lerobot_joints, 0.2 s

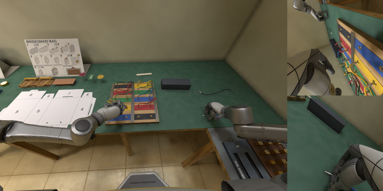R joints 27 89 -77 120 0 -36 98, 490 -431 6, 3 0 -100, 100 -3 3, 0, tips 18 43 122, 19 59 123, 7 48 70, -11 46 62. L joints 46 65 -96 131 -44 -52 32, 518 142 123, 92 10 -38, -11 99 1, 23, tips 15 -23 123, 17 -78 124, 6 -47 80, -11 -44 71. Torso joints 733. Base. Head -2 49. Camera 132 -4 629, 66 -3 -75, -4 -100 0
{"right_j1.pos": 27.4, "right_j2.pos": 88.6, "right_j3.pos": -77.3, "right_j4.pos": 120.5, "right_j5.pos": 0.4, "right_j6.pos": -36.4, "right_j7.pos": 97.7, "right_grip.pos": 0, "right_thumb_x.pos": 18.5, "right_thumb_y.pos": 43.3, "right_thumb_z.pos": 122.0, "right_index_x.pos": 19.3, "right_index_y.pos": 58.9, "right_index_z.pos": 123.1, "right_middle_x.pos": 6.6, "right_middle_y.pos": 48.0, "right_middle_z.pos": 69.5, "right_ring_x.pos": -10.7, "right_ring_y.pos": 46.2, "right_ring_z.pos": 61.9, "left_j1.pos": 46.1, "left_j2.pos": 64.9, "left_j3.pos": -95.6, "left_j4.pos": 130.9, "left_j5.pos": -44.0, "left_j6.pos": -51.5, "left_j7.pos": 31.7, "left_grip.pos": 22, "left_thumb_x.pos": 15.2, "left_thumb_y.pos": -23.4, "left_thumb_z.pos": 122.7, "left_index_x.pos": 16.9, "left_index_y.pos": -77.8, "left_index_z.pos": 123.7, "left_middle_x.pos": 6.4, "left_middle_y.pos": -47.4, "left_middle_z.pos": 79.9, "left_ring_x.pos": -10.6, "left_ring_y.pos": -43.6, "left_ring_z.pos": 71.4, "t1.pos": 732.9, "forward.pos": 0.0, "left.pos": 0.0, "turn_left.pos": 0.0, "pan.pos": -2.3, "tilt.pos": 48.6}

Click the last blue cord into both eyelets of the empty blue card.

{"right_j1.pos": 29.4, "right_j2.pos": 90.9, "right_j3.pos": -77.3, "right_j4.pos": 123.3, "right_j5.pos": 3.7, "right_j6.pos": -37.2, "right_j7.pos": 95.9, "right_grip.pos": 0, "right_thumb_x.pos": 19.5, "right_thumb_y.pos": 52.3, "right_thumb_z.pos": 118.0, "right_index_x.pos": 20.7, "right_index_y.pos": 50.3, "right_index_z.pos": 119.0, "right_middle_x.pos": 6.6, "right_middle_y.pos": 49.0, "right_middle_z.pos": 67.5, "right_ring_x.pos": -10.7, "right_ring_y.pos": 46.2, "right_ring_z.pos": 59.9, "left_j1.pos": 46.1, "left_j2.pos": 65.0, "left_j3.pos": -95.6, "left_j4.pos": 130.9, "left_j5.pos": -44.1, "left_j6.pos": -51.5, "left_j7.pos": 31.7, "left_grip.pos": 22, "left_thumb_x.pos": 15.1, "left_thumb_y.pos": -23.1, "left_thumb_z.pos": 122.3, "left_index_x.pos": 16.4, "left_index_y.pos": -78.1, "left_index_z.pos": 123.6, "left_middle_x.pos": 6.3, "left_middle_y.pos": -47.4, "left_middle_z.pos": 79.7, "left_ring_x.pos": -10.6, "left_ring_y.pos": -43.5, "left_ring_z.pos": 71.2, "t1.pos": 733.0, "forward.pos": -0.1, "left.pos": 0.0, "turn_left.pos": 0.0, "pan.pos": -2.3, "tilt.pos": 48.6}
